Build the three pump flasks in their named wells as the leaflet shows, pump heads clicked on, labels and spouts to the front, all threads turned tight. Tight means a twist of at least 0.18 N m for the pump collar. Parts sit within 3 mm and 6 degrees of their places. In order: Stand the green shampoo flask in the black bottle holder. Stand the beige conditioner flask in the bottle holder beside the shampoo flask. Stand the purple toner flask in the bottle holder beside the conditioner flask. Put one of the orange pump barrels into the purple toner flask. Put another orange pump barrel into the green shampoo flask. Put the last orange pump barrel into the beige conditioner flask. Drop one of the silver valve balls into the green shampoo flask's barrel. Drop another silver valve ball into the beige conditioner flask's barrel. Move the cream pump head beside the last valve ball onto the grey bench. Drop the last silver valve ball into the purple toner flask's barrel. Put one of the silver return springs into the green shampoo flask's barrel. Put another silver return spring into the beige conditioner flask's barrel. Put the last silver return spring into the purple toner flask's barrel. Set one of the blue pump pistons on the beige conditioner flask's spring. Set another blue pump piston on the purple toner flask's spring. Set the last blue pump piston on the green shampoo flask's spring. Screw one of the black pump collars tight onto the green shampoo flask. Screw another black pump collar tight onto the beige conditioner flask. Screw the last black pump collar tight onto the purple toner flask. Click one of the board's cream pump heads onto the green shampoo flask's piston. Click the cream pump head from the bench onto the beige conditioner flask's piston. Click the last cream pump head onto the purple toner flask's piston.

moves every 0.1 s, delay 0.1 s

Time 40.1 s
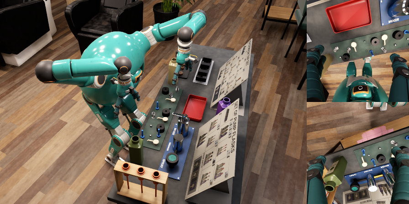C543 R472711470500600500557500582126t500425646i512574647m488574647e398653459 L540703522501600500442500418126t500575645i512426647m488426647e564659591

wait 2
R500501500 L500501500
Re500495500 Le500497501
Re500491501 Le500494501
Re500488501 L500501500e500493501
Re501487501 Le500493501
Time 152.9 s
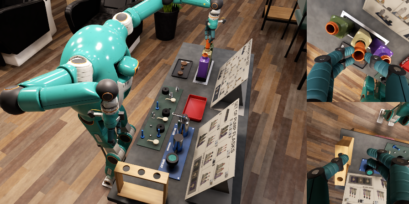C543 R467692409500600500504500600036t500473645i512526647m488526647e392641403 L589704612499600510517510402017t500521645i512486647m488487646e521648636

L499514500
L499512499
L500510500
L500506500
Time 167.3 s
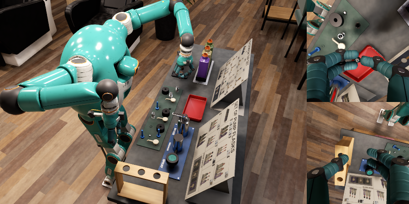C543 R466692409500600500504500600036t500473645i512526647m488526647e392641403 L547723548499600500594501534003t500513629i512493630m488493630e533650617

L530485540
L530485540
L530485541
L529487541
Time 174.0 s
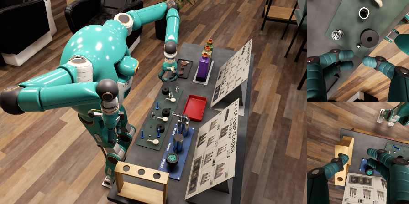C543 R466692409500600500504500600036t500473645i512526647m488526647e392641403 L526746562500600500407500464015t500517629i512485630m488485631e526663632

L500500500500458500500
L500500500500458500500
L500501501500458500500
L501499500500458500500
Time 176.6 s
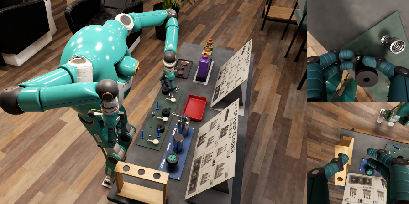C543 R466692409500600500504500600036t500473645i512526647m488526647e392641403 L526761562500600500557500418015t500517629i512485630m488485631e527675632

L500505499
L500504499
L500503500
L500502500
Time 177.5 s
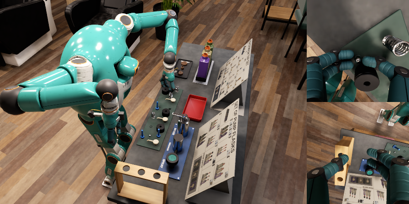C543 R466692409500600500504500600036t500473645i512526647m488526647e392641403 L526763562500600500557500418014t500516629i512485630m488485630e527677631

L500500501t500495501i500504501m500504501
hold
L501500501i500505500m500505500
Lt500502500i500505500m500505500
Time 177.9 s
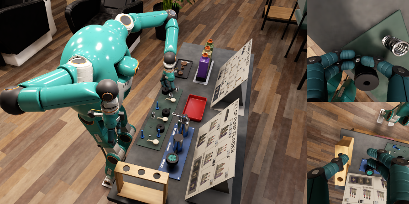C543 R466692409500600500504500600036t500473645i512526647m488526647e392641403 L526763562500600500557500418008t500513630i512488631m488488631e527676631

L500500501i500505500m500505500
Li500505500m500505500
Lt500499499i500500499m500501499
Lt500497499i500500499m500501499
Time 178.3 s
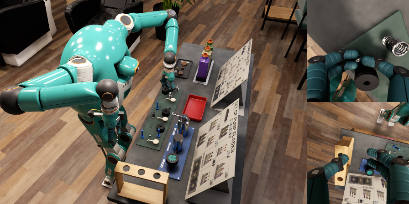C543 R466692409500600500504500600036t500473645i512526647m488526647e392641403 L526763562500600500557500418005t500515630i512493631m488493631e527676632

Li500500499
Li500501500
hold
Lm500502499
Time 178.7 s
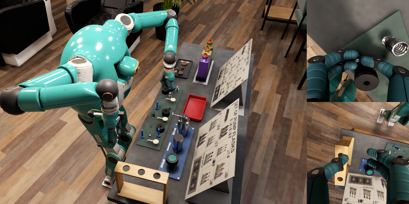C543 R466692409500600500504500600036t500473645i512526647m488526647e392641403 L526763562500600500557500418004t500513629i512493630m488492631e527676632

L500499500
L500498500
L500498500
L500498500
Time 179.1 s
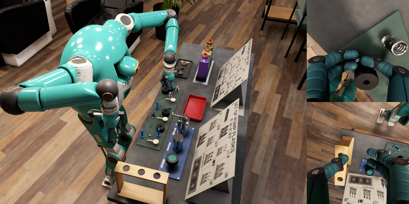C543 R466692409500600500504500600036t500473645i512526647m488526647e392641403 L526762562500600500557500418003t500513629i512493630m488493630e527676632

L500498500t500498500
hold
hold
L500500500i500501500
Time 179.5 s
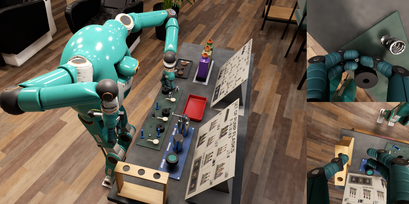C543 R466692409500600500504500600036t500473645i512526647m488526647e392641403 L526762562500600500557500418002t500512630i512493630m488493630e526676632

hold
hold
L501489501
L503477502
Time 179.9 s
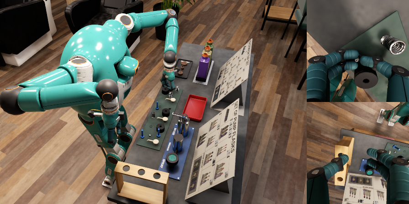C543 R467692409500600500504500600036t500473645i512526647m488526647e392641403 L526760562500600500557500418002t500512630i512493631m488493630e526675632

L509468508
L516464514
L523463520
L528464524
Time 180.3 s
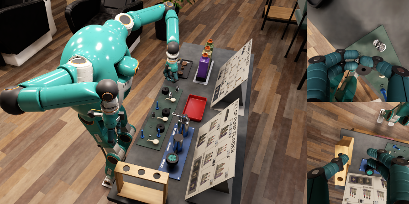C543 R466692409500600500504500600036t500473645i512526647m488526647e392641403 L533744568500600500557500418002t500512630i512493631m488493630e522663639

L531465527
L532467528
L533469528
L533470528
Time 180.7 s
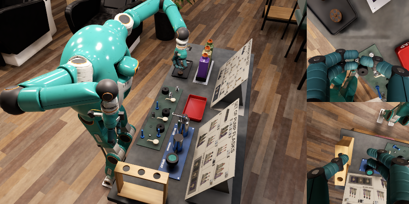C543 R466692409500600500504500600036t500473645i512526647m488526647e392641403 L546729581500600500557500418002t500512630i512493631m488493630e514654646

L533471529
L534471529e493488503
L535473529
L537475529
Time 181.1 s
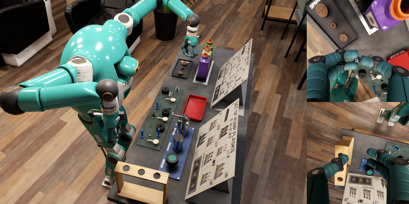C543 R466692409500600500504500600036t500473645i512526647m488526647e392641403 L559718592500600499557500418002t500512630i512493631m488493630e510650647

L539480529
L541484528
L541491526
L539497523
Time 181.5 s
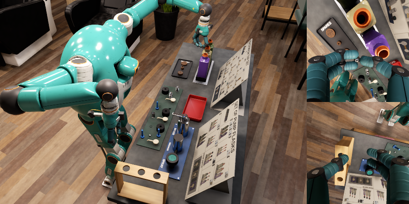C543 R466692409500600500504500600036t500473645i512526647m488526647e392641403 L579709606499600499557500418002t500512630i512493631m488493630e515651644

L531500517
L521501511
L511501506
L503501502501499499500
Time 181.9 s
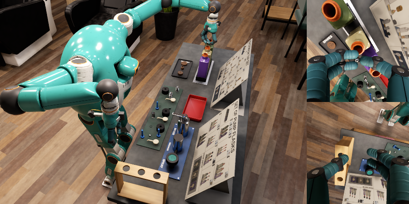C543 R467692409500600500504500600036t500473645i512526647m488526647e392641403 L589710612499600499557500418002t500512630i512493631m488493630e520653639

L500500500
hold
L500501499
L501507499
L501513500
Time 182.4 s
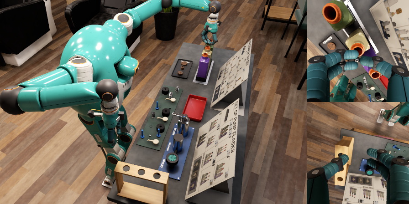C543 R466692409500600500504500600036t500473645i512526647m488526647e392641403 L589710612500600500558500418002t500512630i512493631m488493630e520653639

L501514500
L500512500
L500507500
L500502500
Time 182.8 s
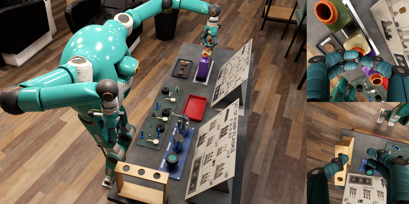C543 R467692409500600500504500600036t500473645i512526647m488526647e392641403 L589716612500600500558500418002t500512630i512493631m488493630e520655639

hold
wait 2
Lt500500499i500499500m500499500
Lt500502499i500495500m500495500
Lt500504500i500492500m500492500
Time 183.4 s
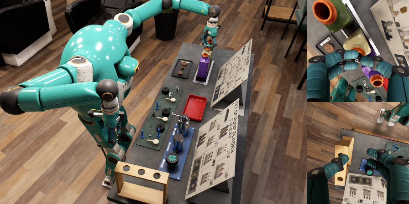C543 R467692409500600500504500600036t500473645i512526647m488526647e392641403 L589716612500600500558500418002t500512630i512493631m488493630e520655639

Li500492500m500492500
Li500495500m500495500
hold
hold
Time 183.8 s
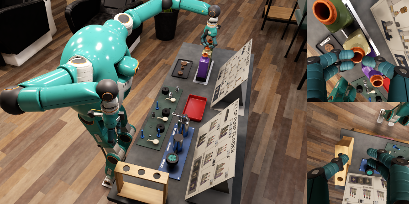C543 R466692409500600500504500600036t500473645i512526647m488526647e392641403 L589716612500600500558500418014t500516630i512485631m488485630e520655639

L500498499
L499492497
L496487493
L489487483
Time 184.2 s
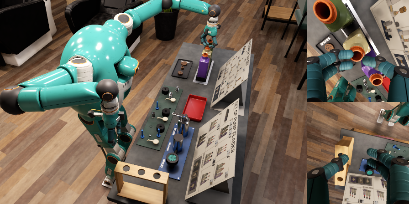C543 R467692409500600500504500600036t500473645i512526647m488526647e392641403 L589713611500600500558500418015t500516630i512484631m488484630e520654639

L483491473500499500500
L478496464500498500500e498493500
L474500458500497500500e500494498
L472503455500497500500e504498495
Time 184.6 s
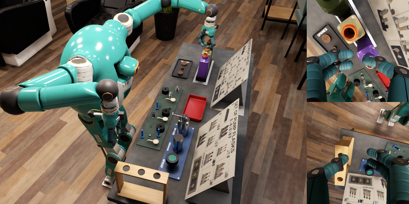C543 R466692409500600500504500600036t500473645i512526647m488526647e392641403 L582710600500600500559500419015t500516630i512484631m488484630e519652640

L472505455500497501500e507500492
L473505456499497501500
L473505456499497500500
L473505456500497500500
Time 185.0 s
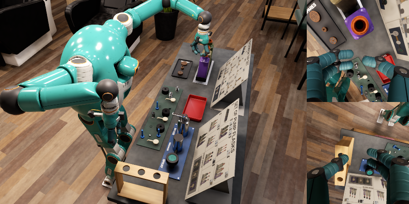C543 R467692409500600500504500600036t500473645i512526647m488526647e392641403 L569712578500600500563500423015t500516630i512484631m488484630e523652635

L473505456500497501500
L472505456499497501500
L472506456499497500500
L473505456500497500500e516501471
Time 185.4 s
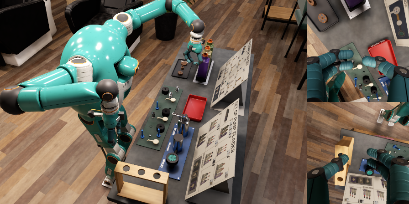C543 R467692409500600500504500600036t500473645i512526647m488526647e392641403 L558714560500600500566500425015t500516630i512484631m488484630e528653628

L473505456500497501500e516500467
L472505456500497501500
L472506456500497500500
L473505456499497500500
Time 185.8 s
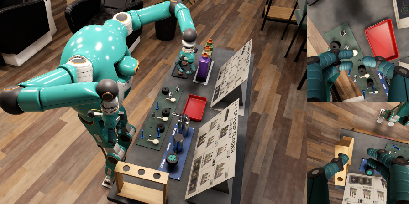C543 R466692409500600500504500600036t500473645i512526647m488526647e392641403 L546717541500600501570500428015t500516630i512484631m488484630e535654614

L473505456499497500500
L473505456500497500500
L473505456500497500500
L472505456499497500500e502501453
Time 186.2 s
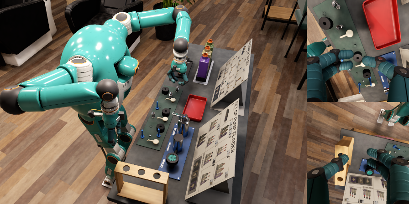C543 R467692409500600500504500600036t500473645i512526647m488526647e392641403 L533719519500600501574500432015t500516630i512484631m488484630e540657590

L472506456499497500500
L473506457500497500500
L473505457500497500500
L472505456499497500500
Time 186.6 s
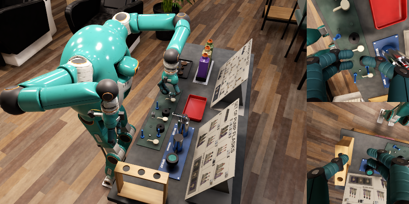C543 R467692409500600500504500600036t500473645i512526647m488526647e392641403 L521722499500600501577500436015t500516630i512484631m488484630e539658568

L473506456499497500500
L473509457500497500500
L474513458500497500500
L476519462499497500500
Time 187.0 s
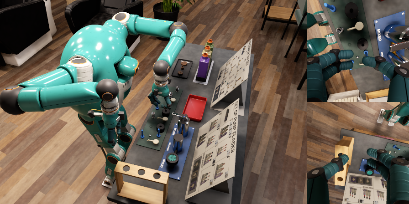C543 R467692409500600500504500600036t500473645i512526647m488526647e392641403 L509725479500600501580501440015t500516630i512484631m488484630e531661547

L480526468
L486532477499498500500
L491535486
L496530494
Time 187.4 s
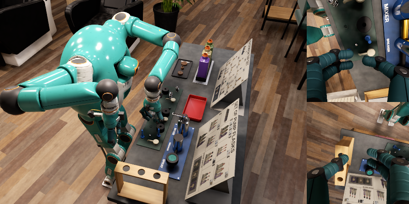C543 R466692409500600500504500600036t500473645i512526647m488526647e392641403 L501738467500600501582501443015t500516630i512484631m488484630e524669536

L499522499
L500511500
L500504500
hold
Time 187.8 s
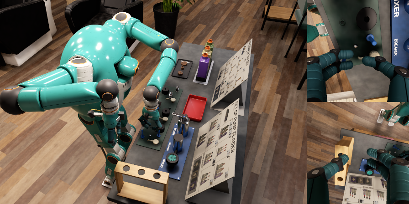C543 R467692409500600500504500600036t500473645i512526647m488526647e392641403 L500746466500600500582500443015t500516630i512484631m488484630e523672535

hold
L500495500
L500491500
L500493500
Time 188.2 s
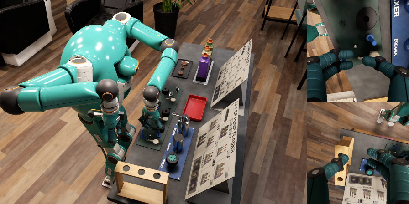C543 R467692409500600500504500600036t500473645i512526647m488526647e392641403 L500745466500600500582500443015t500516630i512484631m488484630e523672535

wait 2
Lt500501500
Lt500507506i500494506m500494506
Lt500523516i500476516m500476516
Lt500542517i500460517m500461517
